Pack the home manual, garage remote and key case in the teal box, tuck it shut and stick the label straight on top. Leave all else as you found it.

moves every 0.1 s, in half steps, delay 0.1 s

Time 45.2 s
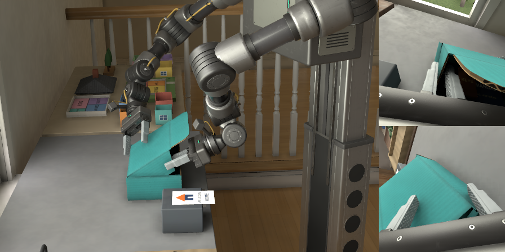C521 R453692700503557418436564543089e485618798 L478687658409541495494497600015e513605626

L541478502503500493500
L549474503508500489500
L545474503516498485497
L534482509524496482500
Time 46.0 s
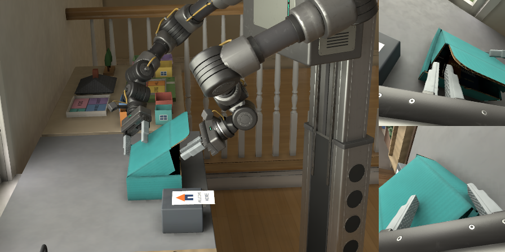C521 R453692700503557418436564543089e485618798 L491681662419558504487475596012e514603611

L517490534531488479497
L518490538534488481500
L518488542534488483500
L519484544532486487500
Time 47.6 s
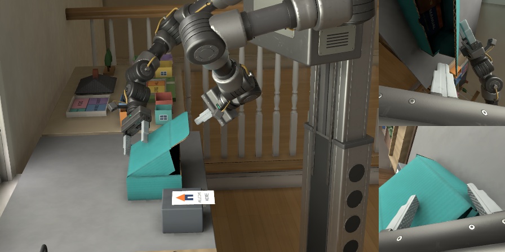C521 R453692700503557418436564543089e484617799 L502667695436563544444422529000e506585619

L492478540536494487500e519546453
L490476540534494485500e523548450
L491478536532494485500e526548456
L492482527527496488500e523540464
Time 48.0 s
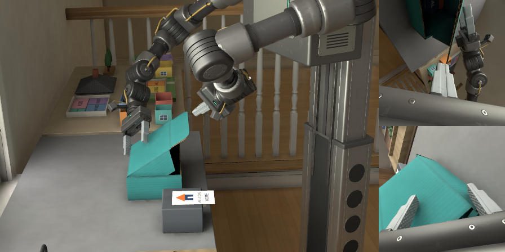C521 R453692700503557418436564543089e484617799 L500663703440557556435424507000e510593610

L495486519521498491500e517530477
L498492510511498494500e510516484
L499498504e503506495
hold
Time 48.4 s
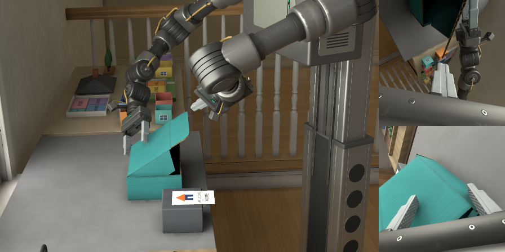C521 R453692700503557418436564543089e484617799 L499660706442553562431428497000e513599605

hold
hold
L490510499e511518490
L480520499e520532483
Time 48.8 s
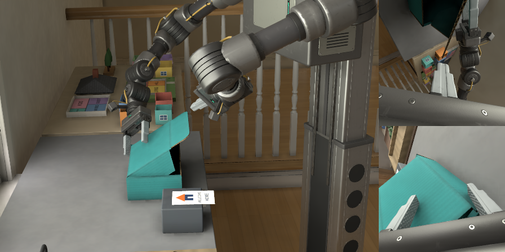C521 R453692700503557418436564543089e484617799 L499660706442553562431428497000e514600605

R500500498 L479522497e520534483
L488520498e518530487
L500522500e525540488
L504532499500500502500e534554487
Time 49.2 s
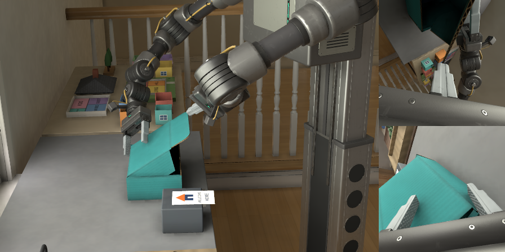C521 R453692700503557418436564543089e484617798 L496665706442553562430428497000e517606602

L506548499e549574487
L502560498e557580489
L491568497e546562499
L477568495e528540510
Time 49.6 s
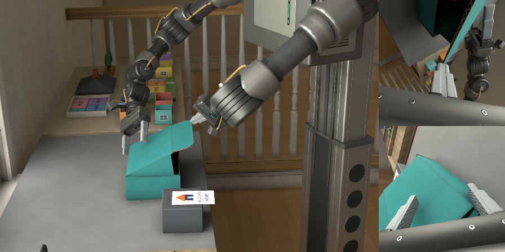C521 R452692700502557418435563543090e484617798 L499672707443553563431428497000e526619599

L457558496
R514502498 L443546496
R510506499 L443522498
R510512499 L445502496
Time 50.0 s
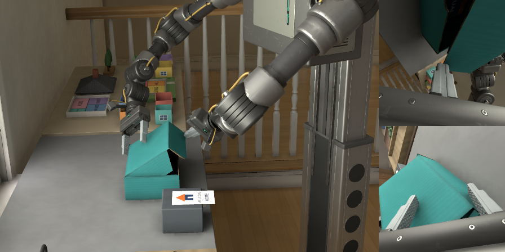C521 R452692700502557418436564542090e484617798 L492685706443553562430428497000e530624601

R510526499 L459502496
R510536499 L477518497
R508542501 L488530500
R510546502 L494532501
